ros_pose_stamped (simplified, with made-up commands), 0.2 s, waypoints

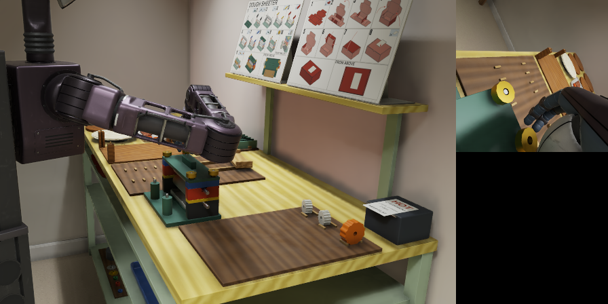R 451 -50 143, 24 -1 -97, 0 100 -1, 37, tips 12 15 105, 20 64 106, 5 64 106, -8 34 52, -18 33 48. Base. Camera -361 -1057 486, 68 69 -26, 72 -70 3
pose: {position: {x: 0.4508, y: -0.0505, z: 0.1434}, orientation: {x: -0.002, y: 0.993, z: -0.006, w: 0.121}}
gripper: {position: 0.0368}
thumb: {thumb_x: 0.0120, thumb_y: 0.0148, thumb_z: 0.1047}
index: {index_x: 0.0200, index_y: 0.0640, index_z: 0.1058}
middle: {middle_x: 0.0053, middle_y: 0.0642, middle_z: 0.1057}
ring: {ring_x: -0.0084, ring_y: 0.0337, ring_z: 0.0523}
little: {little_x: -0.0184, little_y: 0.0328, little_z: 0.0479}
base: {forward: 0.0000, left: 0.0000, turn_left: 0.000}

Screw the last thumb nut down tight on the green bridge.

pose: {position: {x: 0.4513, y: -0.0496, z: 0.1440}, orientation: {x: -0.002, y: 0.994, z: -0.004, w: 0.108}}
gripper: {position: 0.0364}
thumb: {thumb_x: 0.0121, thumb_y: 0.0149, thumb_z: 0.1047}
index: {index_x: 0.0200, index_y: 0.0641, index_z: 0.1058}
middle: {middle_x: 0.0053, middle_y: 0.0633, middle_z: 0.1056}
ring: {ring_x: -0.0084, ring_y: 0.0343, ring_z: 0.0542}
little: {little_x: -0.0174, little_y: 0.0325, little_z: 0.0495}
base: {forward: 0.0000, left: 0.0001, turn_left: 0.000}
